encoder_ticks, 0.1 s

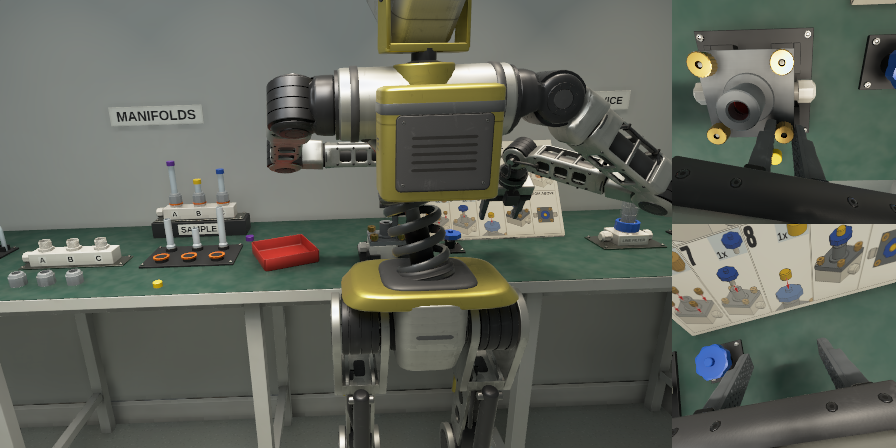R joints -1 55 -18 132 -150 79 45, 392 -279 105, 52 -1 -85, -2 -100 0, 76. L joints 66 13 -90 101 -114 89 74, 346 -15 73, 0 0 -100, -24 -97 0, 20. Torso joints 481. Base. Camera -751 155 451, 95 0 -30, -1 -100 -3
2042,2679,1844,3554,345,2942,2565,76,2800,2200,1021,3200,753,3062,2891,20,481,0,0,2048

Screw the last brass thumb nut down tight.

2042,2679,1844,3554,345,2942,2565,76,2837,2199,982,3201,780,3029,2565,14,481,0,0,2048
